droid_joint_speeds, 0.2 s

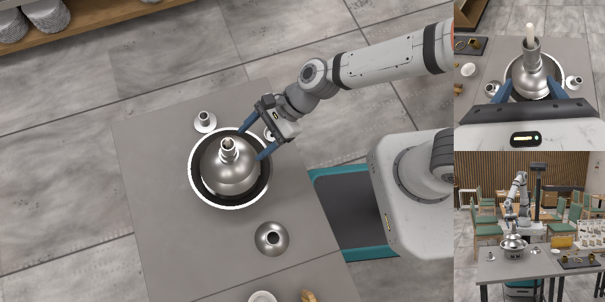R joints 26 7 131 73 32 71, 527 -99 259, 63 27 -73, 38 -92 -1, 72. Torso joints 489. Camera 590 171 999, 0 -33 -95, -99 11 -4

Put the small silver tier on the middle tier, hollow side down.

[-0.51, -0.38, 0.38, 0.25, -0.56, 0.58, 0.34, 0.000]
